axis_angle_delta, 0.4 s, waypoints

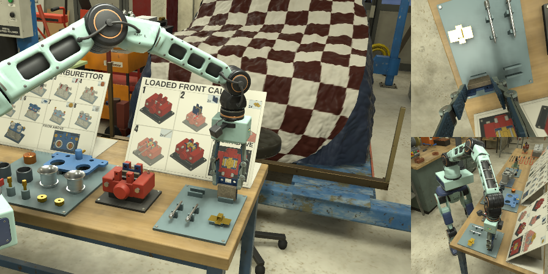R 670 -75 69, 0 0 -100, -55 83 0, 55. Base. Camera -87 -872 627, 60 71 -37, 78 -63 4

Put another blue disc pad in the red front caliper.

position: -1.0 0.8 7.8; rotation: 0.00 0.00 -1.00 26.1; gripper: 4.6
